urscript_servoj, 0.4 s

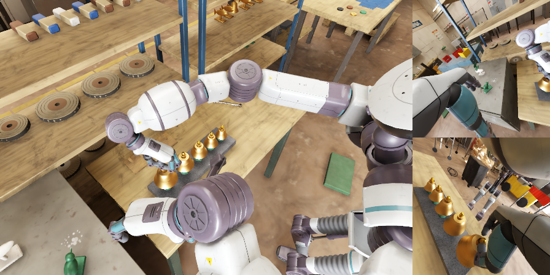R joints 121 -1 -103 49 -53 110 43, 752 104 176, -1 2 -100, -99 -14 0, 11, tips 24 36 133, 26 80 135, 9 54 92. L joints 107 75 -43 123 75 -103 54, 594 399 437, 0 -1 -100, -97 -24 0, 119, tips 21 14 152, 30 -130 154, 6 -130 154. Torso joints 437. Base. Camera 445 544 992, 20 -61 -77, -94 -34 3
servoj([2.1190, -0.0117, -1.7938, 0.8598, -0.9181, 1.9253, 0.7589]) # right
rq_move(231) # right
set_thumb([0.024, 0.036, 0.133]) # right
set_index([0.026, 0.080, 0.135]) # right
set_middle([0.009, 0.054, 0.092]) # right
servoj([1.8609, 1.3003, -0.7507, 2.1467, 1.3090, -1.7894, 0.9352]) # left
rq_move(0) # left
set_thumb([0.021, 0.014, 0.152]) # left
set_index([0.030, -0.130, 0.154]) # left
set_middle([0.006, -0.130, 0.154]) # left
set_torso([0.437])
set_base([0.000, 0.000, 0.0000])

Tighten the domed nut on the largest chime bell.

servoj([2.2039, -0.0708, -1.9055, 1.0280, -1.2454, 2.0092, 0.0123]) # right
set_thumb([0.024, 0.035, 0.133]) # right
set_index([0.026, 0.081, 0.135]) # right
servoj([1.8624, 1.2985, -0.7496, 2.1463, 1.3093, -1.7906, 0.9361]) # left
set_base([0.000, 0.000, 0.0002])
